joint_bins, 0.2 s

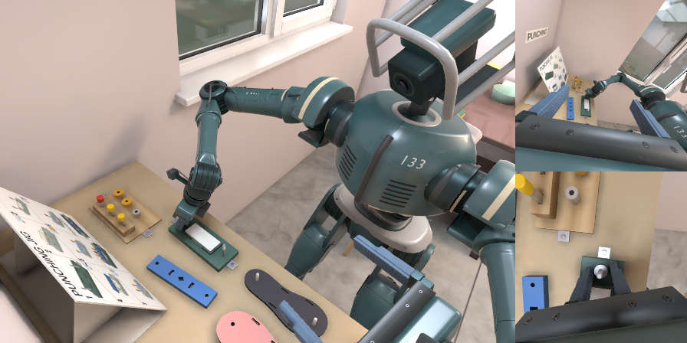R joints 60 68 -78 119 -125 90 115, 401 -356 32, 15 -30 -94, -89 -45 0, 32. L joints 72 31 -25 77 -54 89 -28, 497 123 443, -13 -98 -18, -96 8 27, 110. Torso joints 366. Base. Camera 722 197 782, -56 -51 -66, -73 68 9

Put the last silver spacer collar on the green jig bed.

129 128 129 129 129 129 128 73 128 128 128 128 128 128 128 255 128 128 128 128
